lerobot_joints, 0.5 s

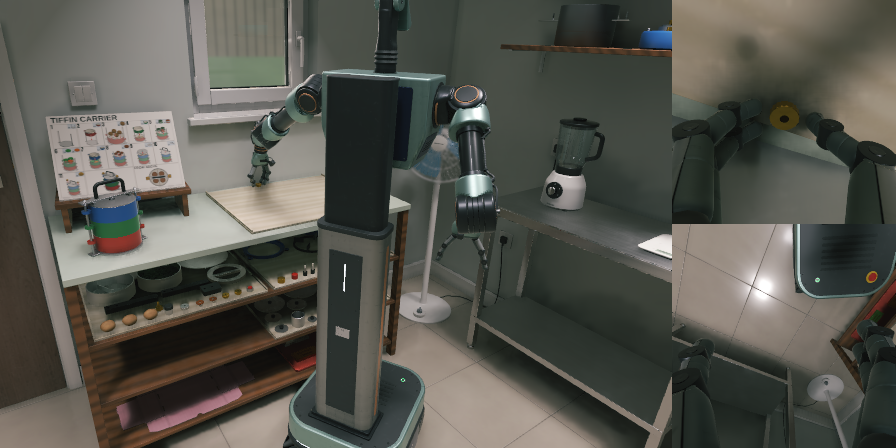R joints -50 17 139 11 -87 -77, 162 -267 794, 0 0 -100, 0 100 0, 126, tips 0 -75 146, 12 74 147, -12 74 147. L joints 24 52 43 41 -77 -44, 424 725 831, 3 15 -99, -99 17 0, 39, tips 0 29 146, 12 -28 147, -12 -28 146. Torso joints 742. Base. Camera -1240 -484 1465, 83 40 -38, 45 -89 3
{"right_j1.pos": -50.2, "right_j2.pos": 17.1, "right_j3.pos": 138.8, "right_j4.pos": 10.9, "right_j5.pos": -87.5, "right_j6.pos": -77.2, "right_grip.pos": 100, "right_thumb_x.pos": 0.0, "right_thumb_y.pos": -74.9, "right_thumb_z.pos": 145.6, "right_index_x.pos": 11.5, "right_index_y.pos": 73.7, "right_index_z.pos": 146.7, "right_middle_x.pos": -11.5, "right_middle_y.pos": 73.7, "right_middle_z.pos": 146.7, "left_j1.pos": 24.0, "left_j2.pos": 52.3, "left_j3.pos": 43.3, "left_j4.pos": 40.6, "left_j5.pos": -76.5, "left_j6.pos": -44.0, "left_grip.pos": 31, "left_thumb_x.pos": 0.0, "left_thumb_y.pos": 28.8, "left_thumb_z.pos": 145.6, "left_index_x.pos": 11.5, "left_index_y.pos": -27.8, "left_index_z.pos": 146.9, "left_middle_x.pos": -11.5, "left_middle_y.pos": -27.7, "left_middle_z.pos": 146.4, "t1.pos": 742.1, "forward.pos": 0.0, "left.pos": 0.0, "turn_left.pos": 0.0}

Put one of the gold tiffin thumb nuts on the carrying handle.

{"right_j1.pos": -50.1, "right_j2.pos": 17.0, "right_j3.pos": 138.8, "right_j4.pos": 10.8, "right_j5.pos": -87.5, "right_j6.pos": -77.3, "right_grip.pos": 100, "right_thumb_x.pos": 0.0, "right_thumb_y.pos": -74.9, "right_thumb_z.pos": 145.6, "right_index_x.pos": 11.5, "right_index_y.pos": 73.6, "right_index_z.pos": 146.8, "right_middle_x.pos": -11.5, "right_middle_y.pos": 73.6, "right_middle_z.pos": 146.8, "left_j1.pos": 24.3, "left_j2.pos": 51.9, "left_j3.pos": 42.5, "left_j4.pos": 40.0, "left_j5.pos": -75.8, "left_j6.pos": -44.2, "left_grip.pos": 17, "left_thumb_x.pos": 0.0, "left_thumb_y.pos": 16.8, "left_thumb_z.pos": 145.6, "left_index_x.pos": 11.5, "left_index_y.pos": -15.5, "left_index_z.pos": 146.6, "left_middle_x.pos": -11.5, "left_middle_y.pos": -15.7, "left_middle_z.pos": 146.4, "t1.pos": 742.0, "forward.pos": 0.0, "left.pos": 0.0, "turn_left.pos": 0.0}
